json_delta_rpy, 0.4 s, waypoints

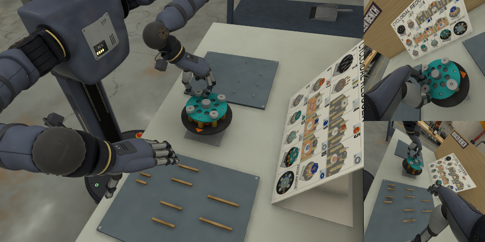R 540 -359 192, 0 0 -100, 34 94 0, 96, tips 15 -26 115, 21 119 115, 4 121 117, -12 121 113, -28 117 92. L 482 2 115, 0 -1 -100, -88 -48 0, 26, tips 15 -26 124, 24 -67 126, 6 -67 125, -10 -41 65, -22 -40 59. Base. Camera 830 -571 707, -41 55 -73, 85 51 -9

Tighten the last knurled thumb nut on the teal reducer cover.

{"right": {"position": {"x": -0.4, "y": 0.0, "z": -0.1}, "thumb": {"thumb_x": -0.2, "thumb_y": 0.4, "thumb_z": -0.2}, "middle": {"middle_x": 0.0, "middle_y": -0.3, "middle_z": -0.1}, "little": {"little_x": 0.2, "little_y": 0.1, "little_z": -0.1}}, "left": {"position": {"x": -0.3, "y": 0.3, "z": 1.3}, "rotation": {"roll": 0.7, "pitch": 0.2, "yaw": 16.5}, "grip": 0.04, "thumb": {"thumb_x": 0.0, "thumb_y": -4.9, "thumb_z": 0.0}, "index": {"index_x": -1.0, "index_y": 5.8, "index_z": 0.0}, "middle": {"middle_x": 0.0, "middle_y": 6.7, "middle_z": 0.1}, "ring": {"ring_x": 0.0, "ring_y": 0.9, "ring_z": 0.4}, "little": {"little_x": 0.2, "little_y": -0.1, "little_z": -0.1}}, "base": {"forward": -0.1, "left": 0.0, "turn_left": 0.0}}
